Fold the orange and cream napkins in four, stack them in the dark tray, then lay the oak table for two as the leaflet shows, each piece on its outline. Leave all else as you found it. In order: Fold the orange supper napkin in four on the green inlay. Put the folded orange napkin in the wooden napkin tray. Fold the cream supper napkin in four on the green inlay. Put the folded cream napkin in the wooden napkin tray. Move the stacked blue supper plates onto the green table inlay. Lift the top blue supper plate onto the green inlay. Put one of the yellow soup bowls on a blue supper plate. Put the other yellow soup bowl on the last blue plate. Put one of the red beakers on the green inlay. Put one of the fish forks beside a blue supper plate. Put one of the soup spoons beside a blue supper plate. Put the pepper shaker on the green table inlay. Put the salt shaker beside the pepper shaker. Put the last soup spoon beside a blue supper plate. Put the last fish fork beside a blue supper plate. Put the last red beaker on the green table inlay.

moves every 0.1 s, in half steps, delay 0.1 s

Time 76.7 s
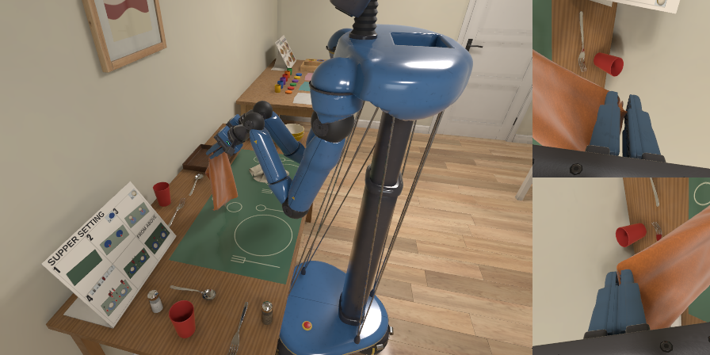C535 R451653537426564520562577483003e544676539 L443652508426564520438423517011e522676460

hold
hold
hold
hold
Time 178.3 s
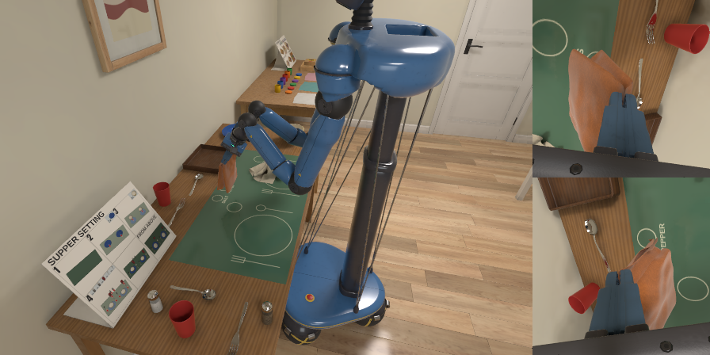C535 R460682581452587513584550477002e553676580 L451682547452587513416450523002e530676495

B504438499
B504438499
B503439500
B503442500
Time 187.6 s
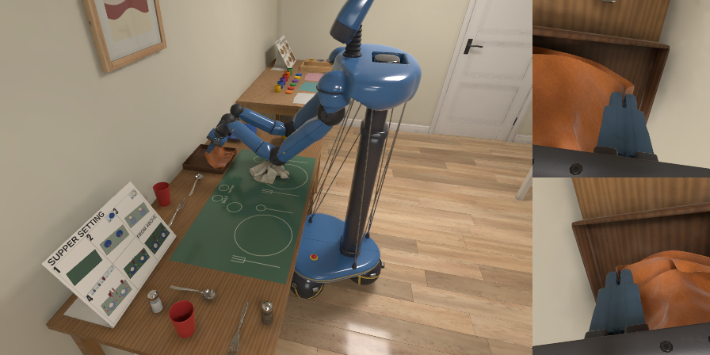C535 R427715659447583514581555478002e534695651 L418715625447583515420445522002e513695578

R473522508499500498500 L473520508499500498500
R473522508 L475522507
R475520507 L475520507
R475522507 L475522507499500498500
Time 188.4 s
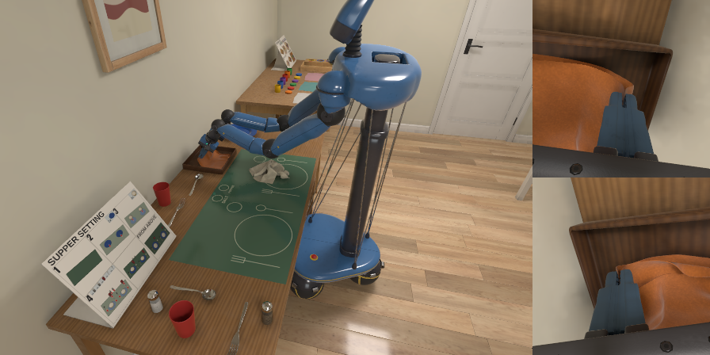C535 R415725662449585514582553478002e525686653 L406725629449585514418448522002e505687582

R477524507499500498500 L479524506
R479522506499500498500 L479522506499500498500
R481520505499500498500 L480522504
R485516504 L485516504499502498500
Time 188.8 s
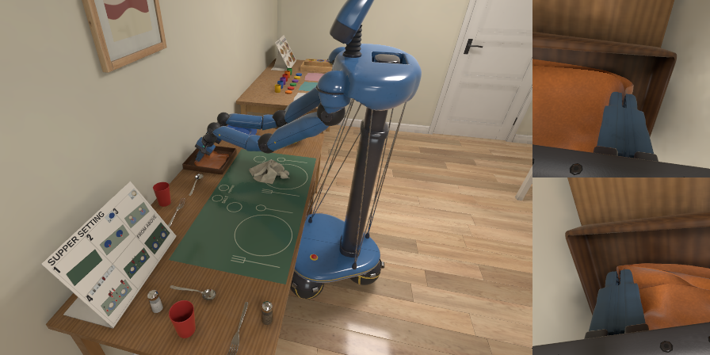C535 R410731664451586513583551477002e520679654 L401731630451586513417449522002e500680583

R490510503 L490510503
hold
hold
hold
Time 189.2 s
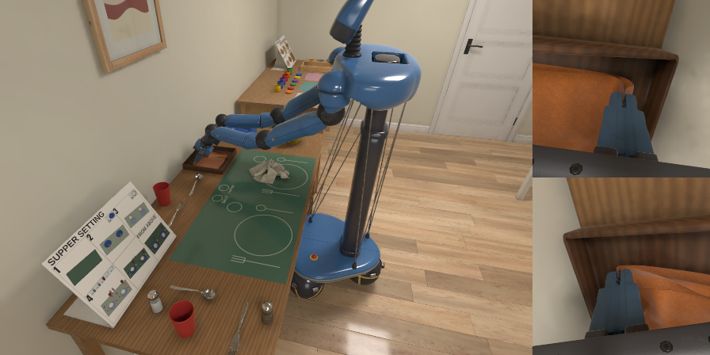C535 R408733664451586513583551477002e517675654 L399733631452586513417450523002e497676585

R499500498499500498500
R499500498
hold
L500500500
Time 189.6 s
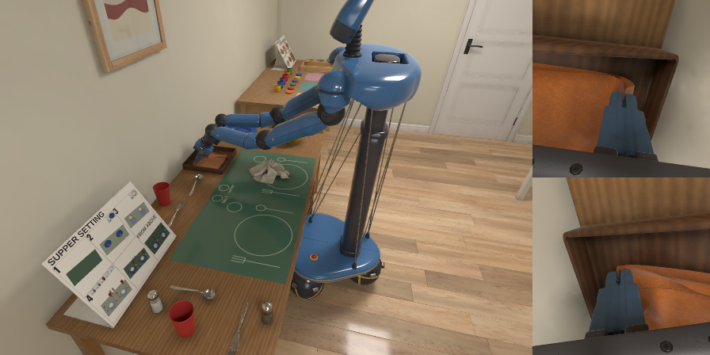C535 R408733664452587513584550477002e516674654 L399733631452586513417450523002e497676585

R501502502 L500502500
R501506502 L499504502
R499508502 L497508503
R497508505500502500500 L497508503
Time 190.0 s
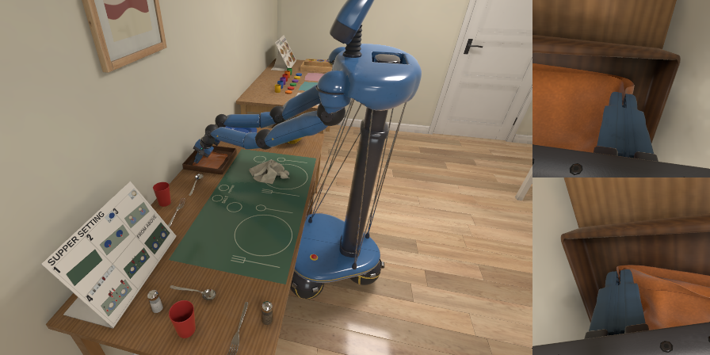C535 R408734664452587513584550477002e516674654 L399734631452586513417450523002e497675585

R497506505 L497506503500498500500
R495502504500500500515 L495504504499498498515
R495498504 L493498504500500500500
R493494504501500502519 L492494502501500502519
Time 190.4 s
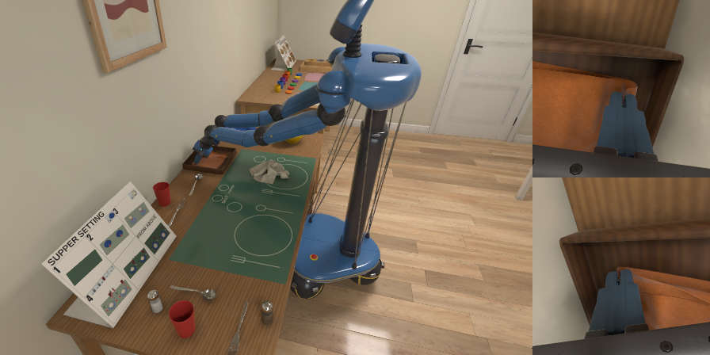C535 R407735665452587513584550477002e514671655 L397735632452587513416450522003e495672586

R490494503501502504500 L492494502501500502500
R490494503501502504520 L488492503501500504503
R490494503501500504500 L490494503501500504500
R490492503 L492494502501500504500
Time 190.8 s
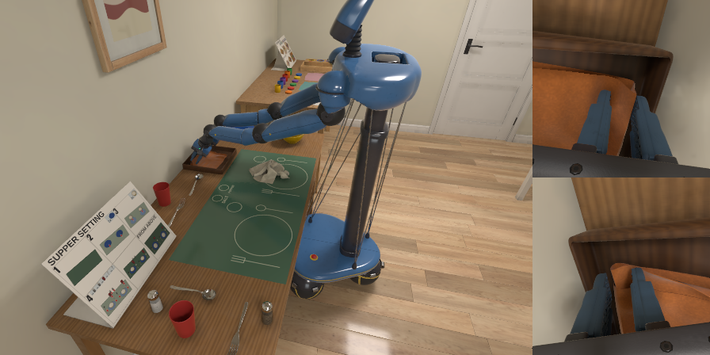C535 R405734666450586514582552477024e513669655 L395734632450586513417449522024e494669587

R492490502501500504500 L492490502
R494490502 L494490502501500502500
R498490501 L496488501501500502500
R496486501501500502503 L498488501501500502500
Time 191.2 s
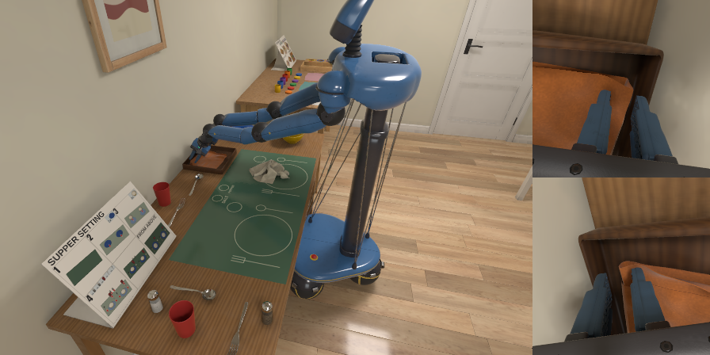C535 R403733666448584514581554477024e512667655 L394733633449585514418447522024e493667587

R500490500 L498488501
R500488500 L500488500500500500503
R500488500 L500488500
R500488500 L502488499
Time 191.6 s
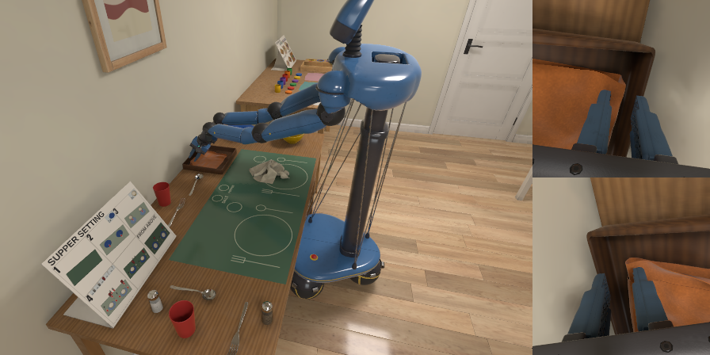C535 R403730667448584514581554477027e513668655 L393730633448584514419446522024e493668587

R502488499 L502488499
R502488499 L502490499
R502488499 L502490499
R504488499 L504488499
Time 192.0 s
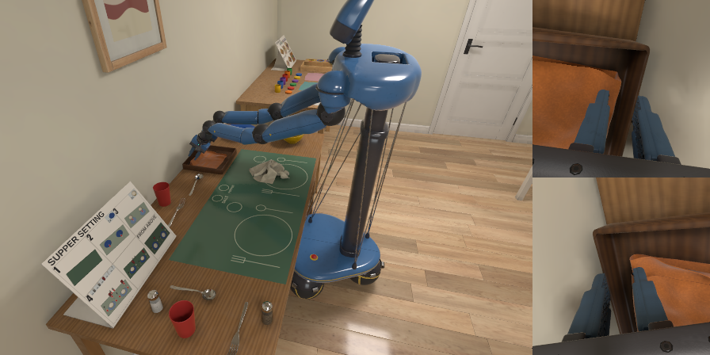C535 R403727667448584514581554477027e513669655 L394727633448584514419446522027e494669586

R506490498 L504488499
R504490499 L504488499
R502492499 L504492499
R502494499 L504496499
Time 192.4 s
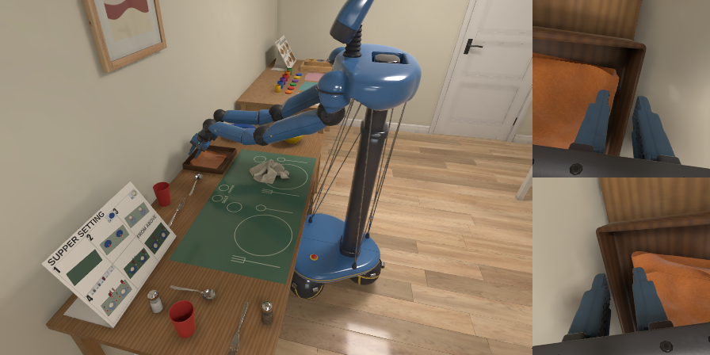C535 R404725666447584514581554477027e514671655 L394725633448584514419446522027e495671586

L502498499
hold
hold
R506494500500500500503 L505494495500500500503
R515488500499500498507 L512488490500500500507
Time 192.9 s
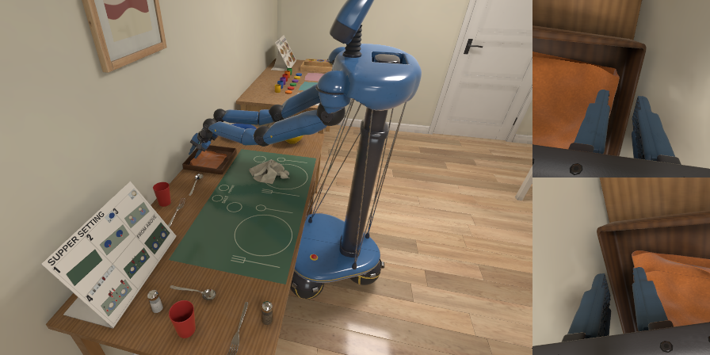C535 R404725666448584514581554477027e515672655 L395725633448584514419446522027e495672586

R527482501501500496500 L520480484499500498500
R536472502501500496510 L528472475498500494512
R542470503498498494500 L534468472498502494500
R544468502498498492504 L536468473498502494504
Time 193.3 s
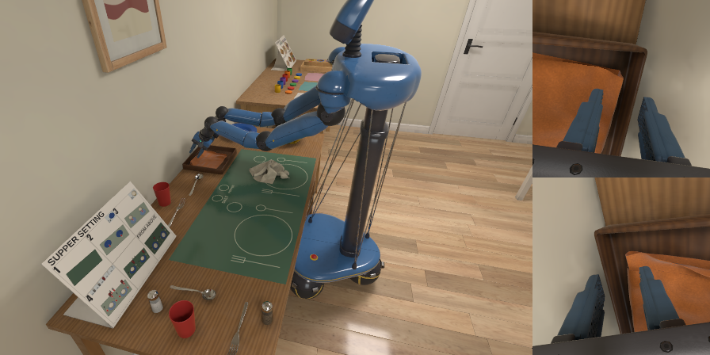C535 R409721667450585515582553477039e519678655 L399721629450585514418448522039e498678583

R542470503498500494500 L536470473498500494500
R538472502498500494500 L532472474498500494500
R530478502498500494500 L524480481
R519486501 L513486488497500497500
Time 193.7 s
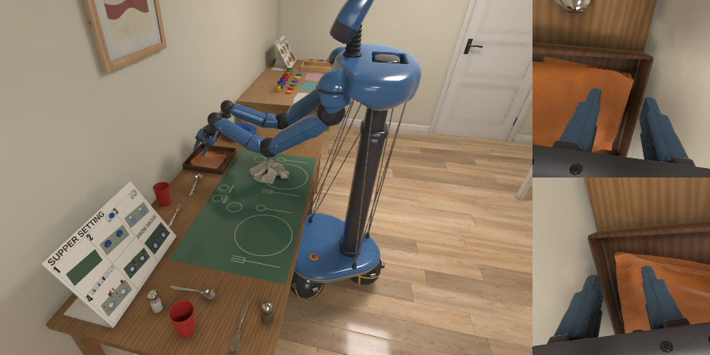C535 R418715667453587513584549477043e523684655 L406714624453587513416451523043e502685580

R508494500 L507494494
R502498499499500498503
hold
hold
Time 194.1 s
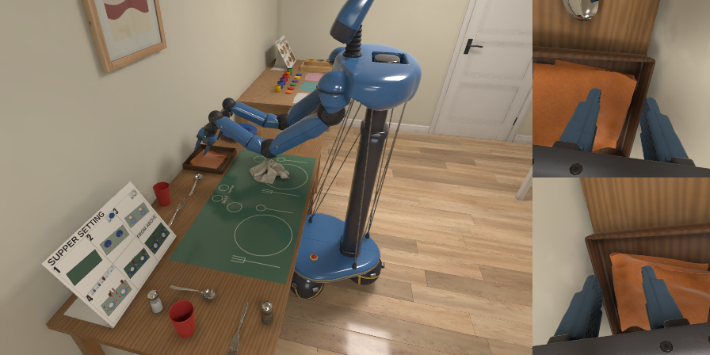C535 R421712667455588513585547477043e524685655 L408712621454588512415453524043e503685580

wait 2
R500500500
L500500500
Re504494499 Le503494497
R500500500e506488498 L500500500e505486496
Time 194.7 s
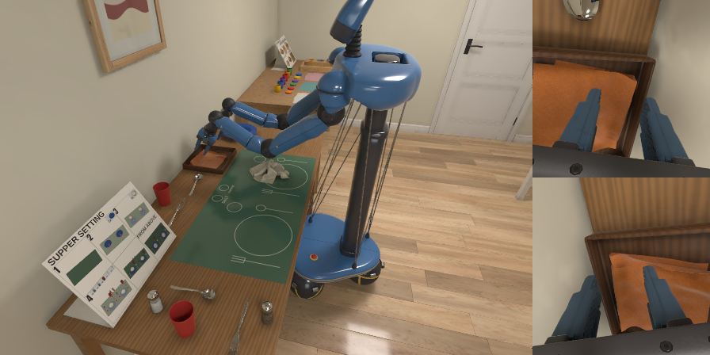C535 R421712667455588512585547477046e524685655 L408712621454588512415453524043e503685580

Re506484500 Le505484496
Re508482500 Le507482496
Re508478500 Le507478496
Re508476500 Le507474496
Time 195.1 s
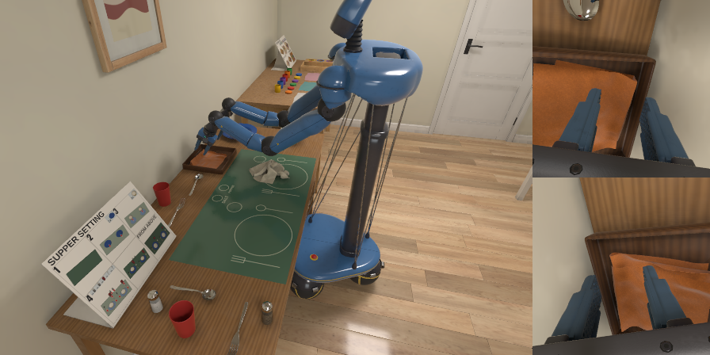C535 R421712667455588512585547477046e525681655 L408712621454588512415453524043e504682579

Re508474500 Le507472496
Re508470500 Le507470496
Re508468500 L502502499e507470496
Re508468500 Le507468496
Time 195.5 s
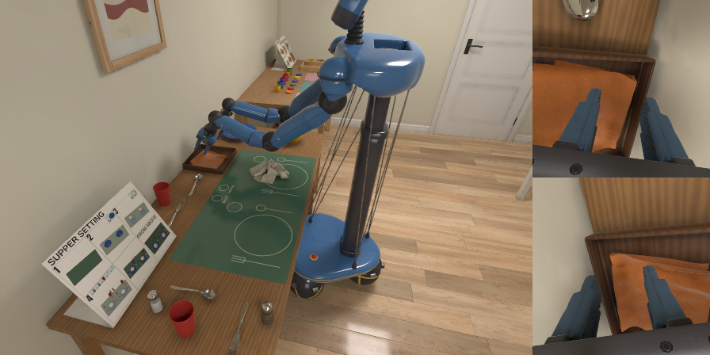C535 R421712667455588512585547477046e526675655 L408712621454588512415453524043e505675578

Re506468498 Le505466496
Re506466498 L500498500e503466497
Re504466499 Le503466497
Re504466499 Le503466497
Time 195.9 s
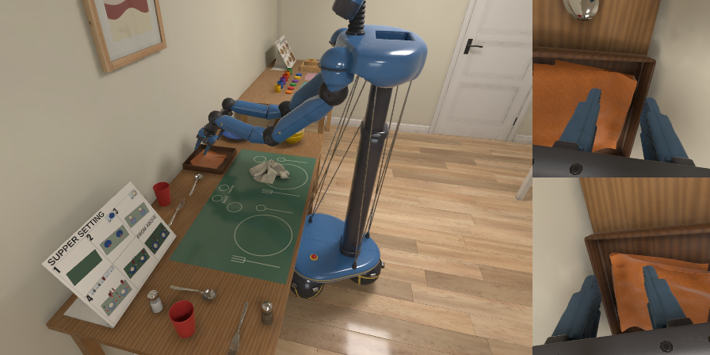C535 R421712667455588512585547477046e527667655 L408712621454588512415453524043e506668578

Re504464499 Le501464498
Re502462499 Le502462499
Re500462500 L500498500e500462500
R500498500e500464500 Le500464500
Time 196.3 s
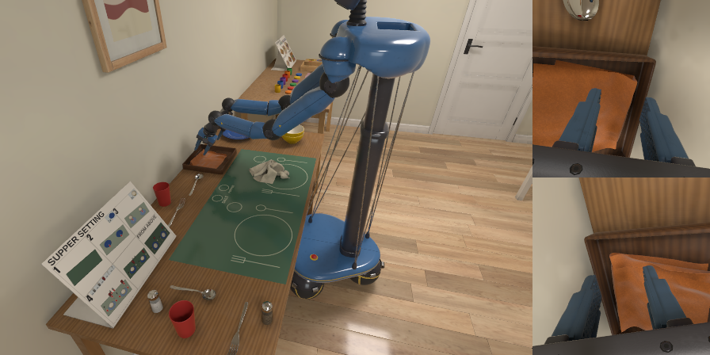C535 R421713667455588512585547477046e527659655 L408712621454588512415453524043e506660578

Re500470500 Le500472500
Re500480500 Le500480500
Re500486500 Le500486500
R500496500 L500496500
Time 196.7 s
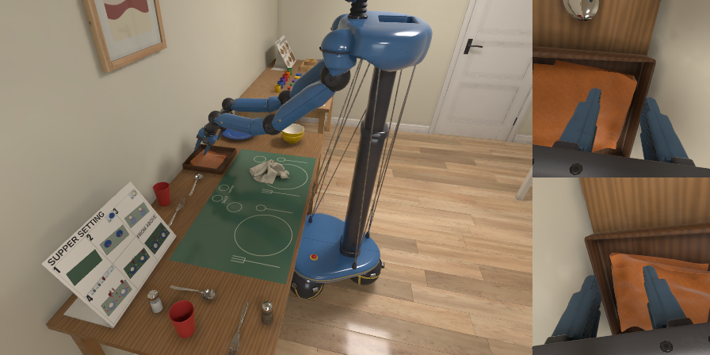C535 R421712667455588512585547477046e527652655 L408712621454588512415453524043e506653578

R500496500 L500496500
hold
hold
B498500500
B489500500
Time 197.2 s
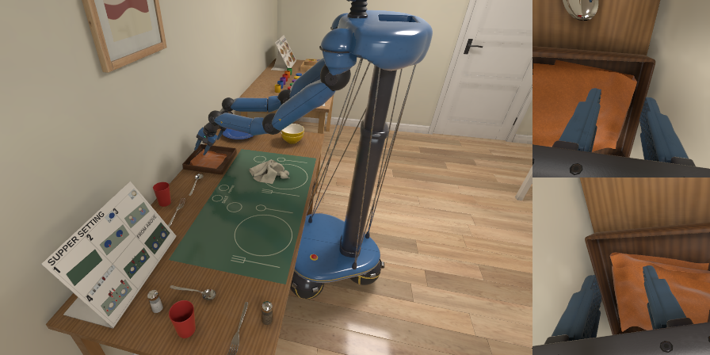C535 R421712667455588512585547477046e527651655 L408712621454588512415453524043e506652578

B476500500
R508494498501500502500 B469500500
R512488497 B473500500
B486500500
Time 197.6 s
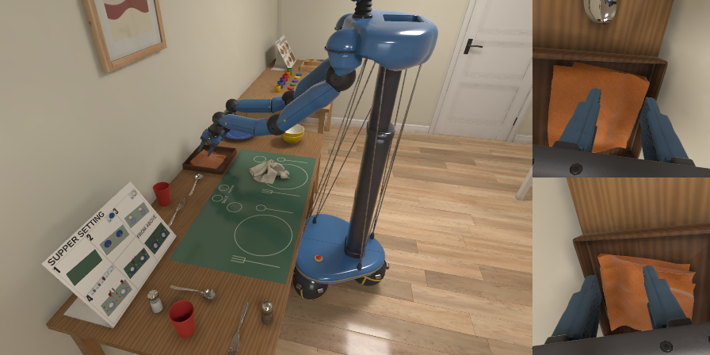C535 R427714666456589512586546477046e535651653 L414713620455589512415453524043e514652576

hold
hold
hold
hold
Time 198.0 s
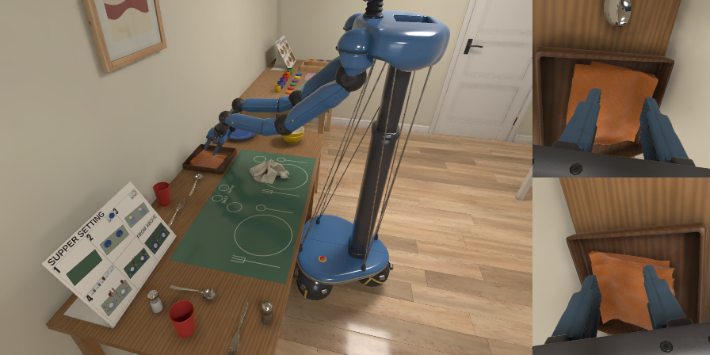C535 R434711663454588513585548477046e539652652 L422711618454588512415452524043e518652574

hold
hold
hold
hold
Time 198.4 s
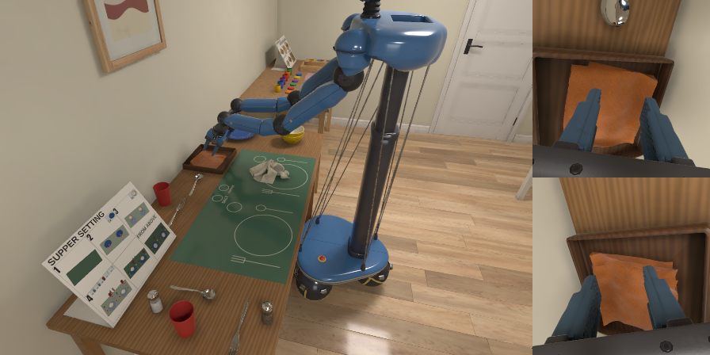C535 R433712664454588513585547477046e539651652 L420711618454588512415453524043e518652575

hold
R501502498498504499500 L509502495501496498500
R512498492495510497500 L527498486503490495500
R523496487493518496500 L551498473504482493500
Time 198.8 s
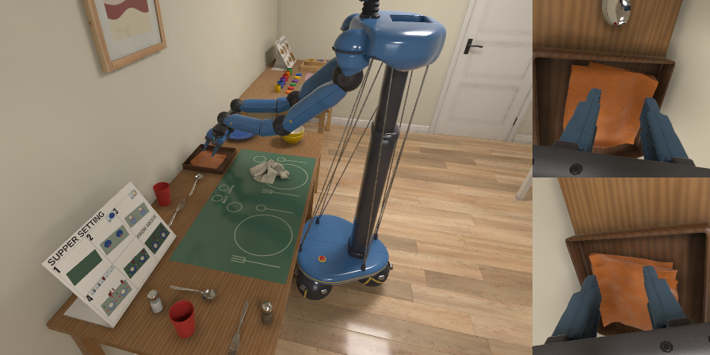C535 R433713664455589512585546475046e539652652 L420712618455588512414453523043e518653574

R531496483490524493500 L565498465505476488500
R532500481487528491500 L570502461506472486500
R532504481487530491500 L570504461506470486500
R531504479487530491500 L571504463506470486500
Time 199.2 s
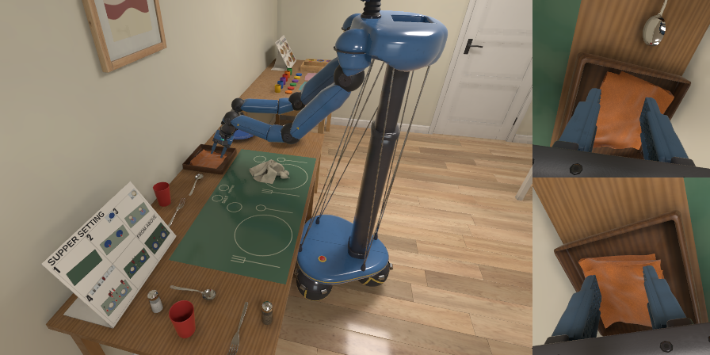C535 R439712660462592513581540458046e541654650 L434712611460591508409460506043e528662569

R533502478487530491500 L569502466506470484500
R535502478487530489500 L570502468506470484500
R535502478487528489500 L568502468508470485500
R535500478487528491500 L567504471508470483500
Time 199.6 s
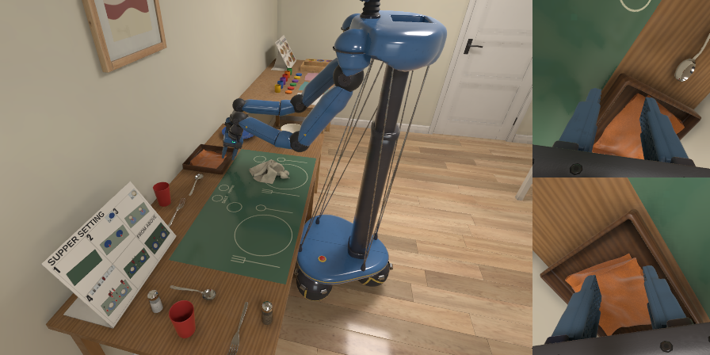C535 R446713655471595511571529436046e543656648 L449713603469595505406470482043e538669564

R537502477487530491500 L565504473506468484500
R537502477487530491500 L562504478506468484500
R537502477487530491500 L561504481506470486500
R537502477490530493500 L559504481505470488500
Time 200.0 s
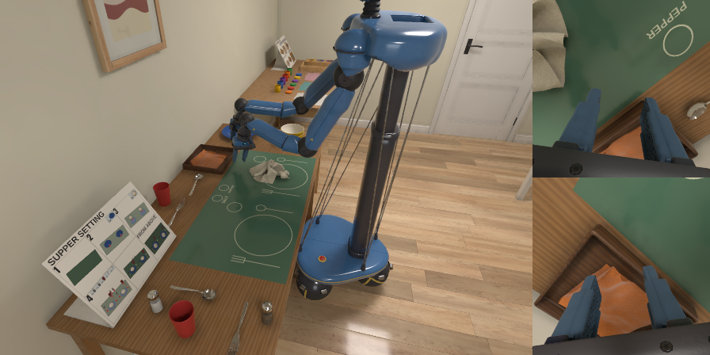C535 R454714650480598507556517419046e546659647 L464713597479598504410483459043e546674560

R537502477491528492500 L558506484503468489500
R537502477494528493500 L556510484501468489500
R539504476496530493500 L554512485502468491500
R539506476496530493500 L552516485500466492500
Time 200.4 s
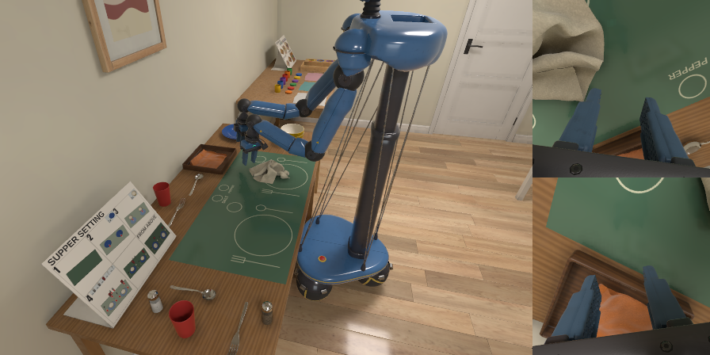C535 R462714646486599504539510408046e550662646 L475715594486599503420490440043e553676556

R541506476496528493500 L551518488500466492500
R540504474496528493500 L549520488502468493500
R541506476496528493500 L549522488502468491500
R541506476494530493500 L549524488500468492500
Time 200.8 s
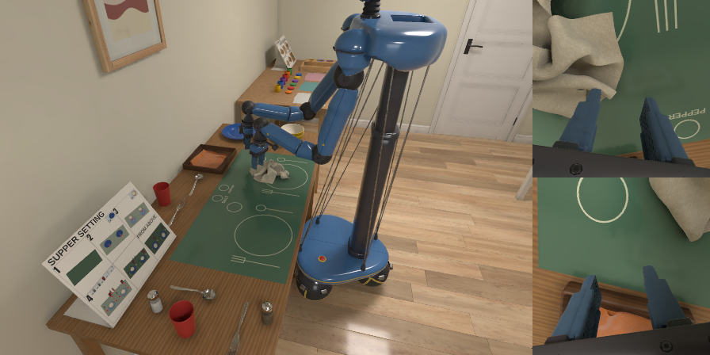C535 R472715640492600504515505401046e555665644 L488719591491600501440496420043e561679552

R542506473494530493500 L545526491500468492500
R542506473496528495500 L541526492502468493500
R540508478496526495500 L538524493502470493500
R529506484496518495500 L528518496500478494500
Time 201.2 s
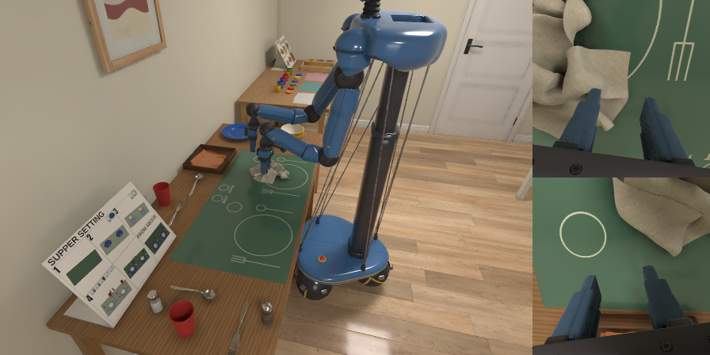C535 R481717634497600501492501400046e561669643 L498725588497600500462499407043e568680549

R518502489499510496500 L516512499501488496500
R509500493499506498500 L508506500499494498500
R502500499 L502502499500498500500
hold
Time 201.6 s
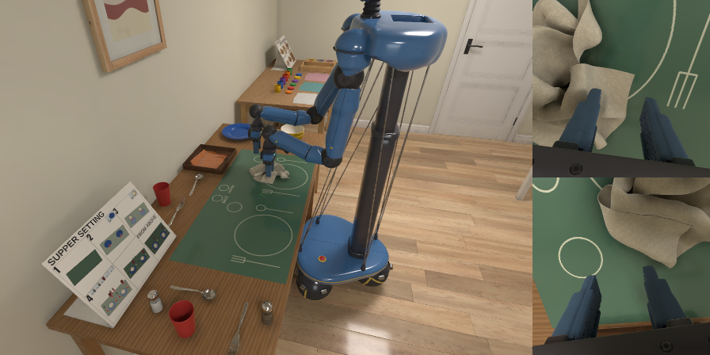C535 R486717631500600500482500402046e564670642 L502728588500600500474500404043e570680548

R500500500
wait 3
L502498499
R502498499
hold
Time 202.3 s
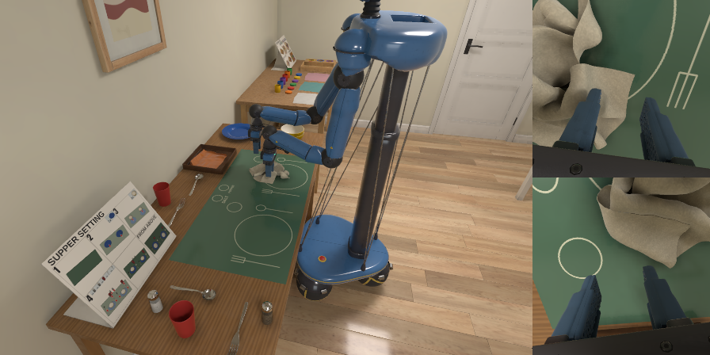C535 R486718631500600500482500402046e564670642 L503728588500600500473500404043e571680547

hold
hold
L500506500
L499514498
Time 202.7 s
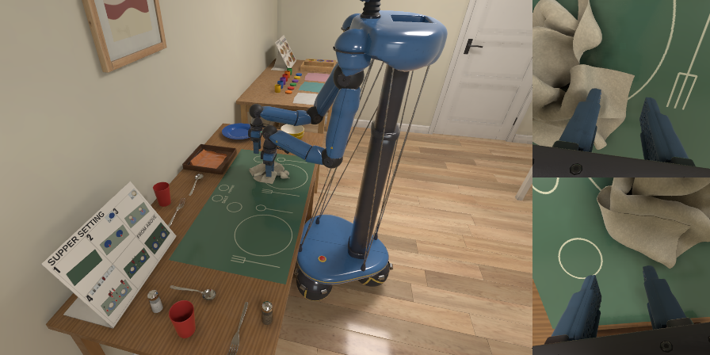C535 R486717631500600500482500402046e564670642 L503727588500600500473500404043e571680547

R500500500 L501524498
L503532497
L502536499
L502534499
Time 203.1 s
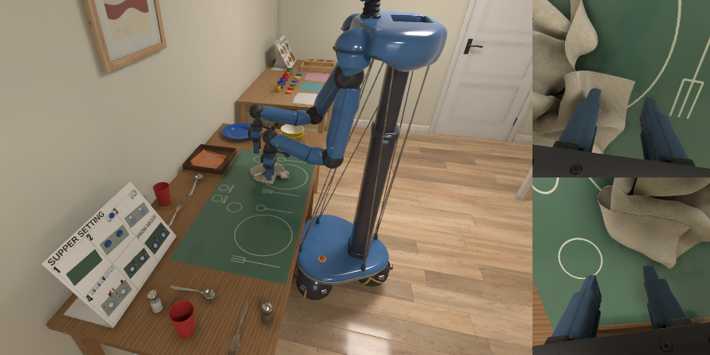C535 R486718631500600500482500402046e564670642 L503734587500600500473500404043e571680547

L501526498
L501518498
hold
hold
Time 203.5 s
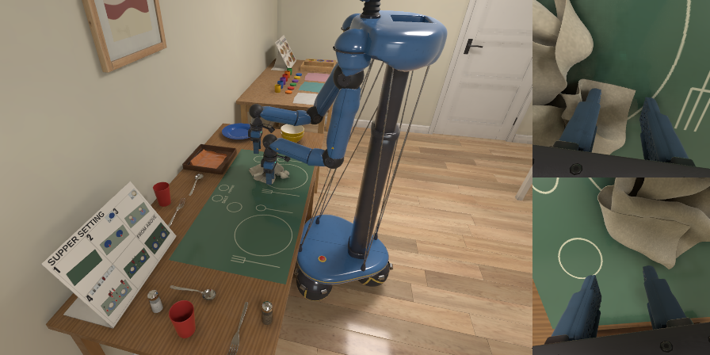C535 R486718631500600500482500402046e564670642 L503739587500600500473500404043e572680547

hold
L500502500
L500508500
hold
hold
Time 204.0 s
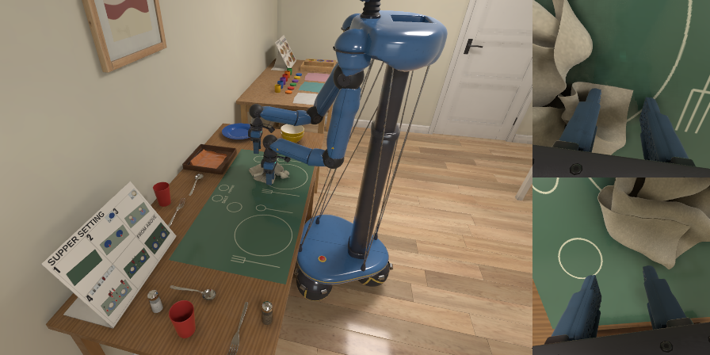C535 R486717631500600500482500402046e564670642 L503740587500600500473500404043e572680547

hold
L500502500
L500504500
hold
hold
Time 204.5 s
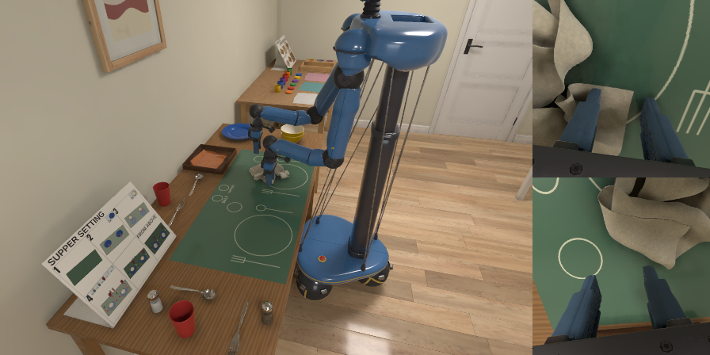C535 R486717631500600500482500402046e564670642 L503740587500600501473501404043e572680547

hold
L502504499500500500486
hold
hold
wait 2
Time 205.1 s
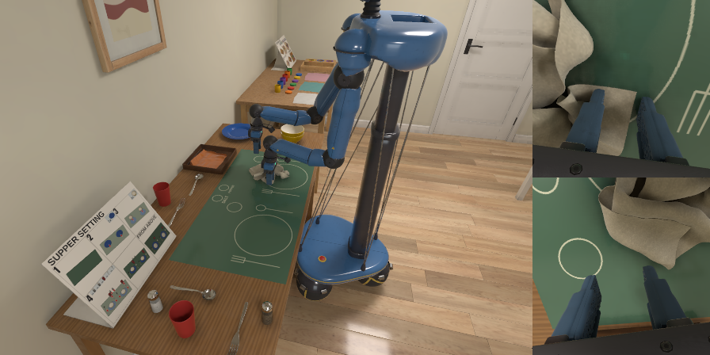C535 R486717631500600500482500402046e564670642 L503740587500600501473501404030e572680547

hold
L499504498500500500490
L499504498500500500490
L501504498498500499492
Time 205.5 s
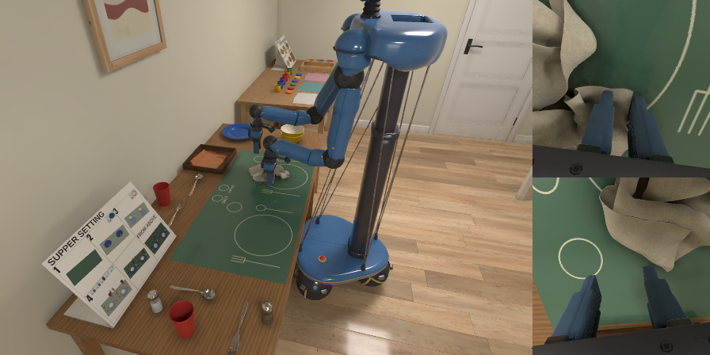C535 R486717631500600500482500402046e564670642 L503740587500600502473502404020e572680546

hold
hold
hold
hold
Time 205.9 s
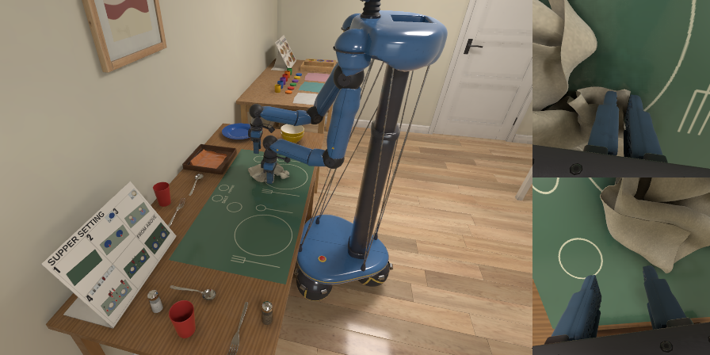C535 R486717631500600500482500402046e564670642 L503740587500600501473501404012e572680547

hold
L501504498500500500494
L501504498500500500494
L501506498498500501495
